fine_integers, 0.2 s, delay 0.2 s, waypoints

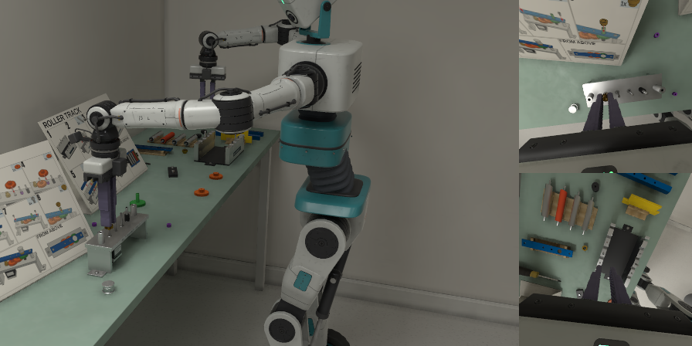R 514 -310 184, 0 0 -100, -98 -22 0, 20. L 431 574 114, 0 0 -100, 4 -100 0, 12. Base. Camera -265 1754 719, 25 -91 -33, -96 -28 4
51449,-30967,18408,-24483,19652,21,1990,43135,57438,11361,-31388,-661,20,1204,0,0,0

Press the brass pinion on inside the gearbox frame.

51483,-31050,18435,-24452,19720,8,1990,43112,57435,10644,-31391,-525,7,0,-12,1,-5
